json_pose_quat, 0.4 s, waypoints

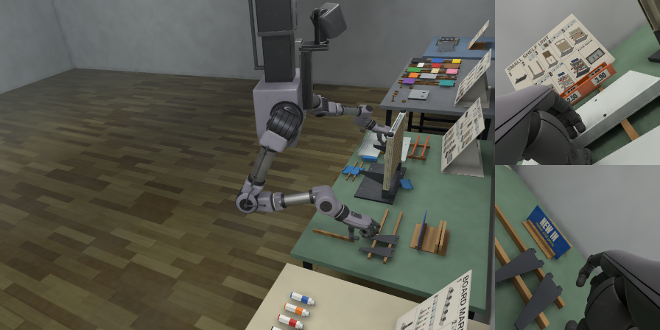R 351 -303 86, 26 -11 -96, 96 11 25, 29, tips 15 16 109, 24 77 109, 5 44 74, -11 40 66, -27 37 60. L 485 628 20, 34 -7 -94, -92 18 -35, 22, tips 15 -28 124, 22 -65 126, 5 -65 125, -11 -40 66, -27 -38 59. Base. Camera 297 -1497 1095, -27 83 -49, 96 25 -10
{"right": {"position": [0.351, -0.303, 0.086], "rotation": [0.136, 0.667, 0.731, 0.047], "gripper": 0.029, "thumb": [0.015, 0.016, 0.109], "index": [0.024, 0.077, 0.109], "middle": [0.005, 0.044, 0.074], "ring": [-0.011, 0.040, 0.066], "little": [-0.027, 0.037, 0.060]}, "left": {"position": [0.485, 0.628, 0.020], "rotation": [0.111, -0.625, 0.761, -0.136], "gripper": 0.022, "thumb": [0.015, -0.028, 0.124], "index": [0.022, -0.065, 0.126], "middle": [0.005, -0.065, 0.125], "ring": [-0.011, -0.040, 0.066], "little": [-0.027, -0.038, 0.059]}, "base": [0.000, 0.000, 0.000]}

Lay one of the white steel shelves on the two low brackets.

{"right": {"index": [0.024, 0.076, 0.110], "ring": [-0.012, 0.040, 0.066], "little": [-0.027, 0.037, 0.059]}, "left": {"rotation": [0.109, -0.626, 0.760, -0.134], "gripper": 0.005, "thumb": [0.015, -0.037, 0.125], "index": [0.021, -0.055, 0.126], "middle": [0.005, -0.056, 0.125]}}
